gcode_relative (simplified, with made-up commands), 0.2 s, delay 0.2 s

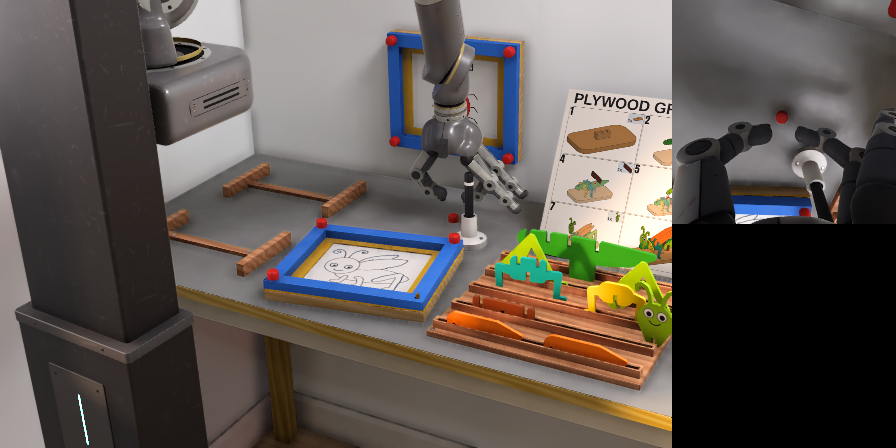R 689 -94 49, 12 3 -99, 25 -97 0, 27, tips 0 -27 158, 30 122 159, 0 24 160, -30 125 157. Base. Camera -881 -1006 826, 72 55 -41, 59 -81 -6

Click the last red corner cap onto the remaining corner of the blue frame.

G91 G1 X2.2 Y0.8 Z-18.9 A0.0 B0.0 C0.0 S27.5
